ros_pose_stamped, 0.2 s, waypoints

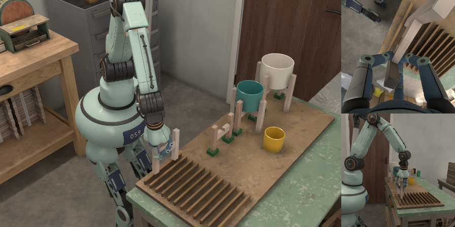R 342 -139 145, 0 14 -99, 100 -1 0, 9, tips 0 -19 146, 6 7 142, -6 8 143. Base. Camera 1064 -888 1118, -53 59 -61, 75 66 -1
pose: {position: {x: 0.3418, y: -0.1391, z: 0.1450}, orientation: {x: -0.709, y: -0.701, z: -0.049, w: 0.050}}
gripper: {position: 0.0092}
thumb: {thumb_x: 0.0000, thumb_y: -0.0195, thumb_z: 0.1458}
index: {index_x: 0.0059, index_y: 0.0067, index_z: 0.1424}
middle: {middle_x: -0.0058, middle_y: 0.0075, middle_z: 0.1425}
base: {forward: 0.0000, left: 0.0000, turn_left: 0.000}

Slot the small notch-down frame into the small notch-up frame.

pose: {position: {x: 0.3418, y: -0.1393, z: 0.1465}, orientation: {x: -0.709, y: -0.701, z: -0.049, w: 0.051}}
gripper: {position: 0.0000}
thumb: {thumb_x: 0.0000, thumb_y: 0.0014, thumb_z: 0.1348}
index: {index_x: -0.0041, index_y: -0.0084, index_z: 0.1324}
middle: {middle_x: 0.0042, middle_y: -0.0086, middle_z: 0.1325}
base: {forward: -0.0006, left: 0.0002, turn_left: 0.000}
